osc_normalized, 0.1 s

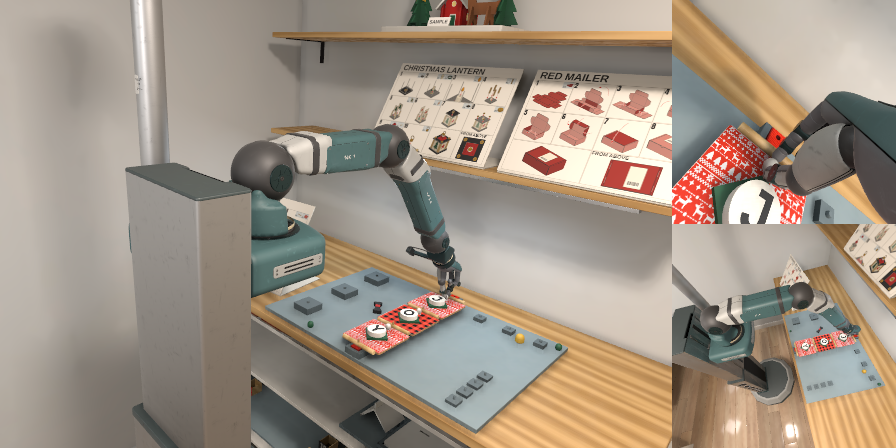R 752 1 938, 4 0 -100, 100 -2 4, 1, tips 15 35 125, 16 57 126, 6 44 74. Base. Camera -484 -718 1582, 68 66 -30, 71 -70 5

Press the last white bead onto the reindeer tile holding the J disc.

[0.002, 0.000, -0.016, 0.000, 0.000, 0.000, 1.00, 0.000, 0.000, 0.000, 0.000, 0.000, 0.000, 0.000, 0.000, 0.000, 0.000, 0.000, 0.000]
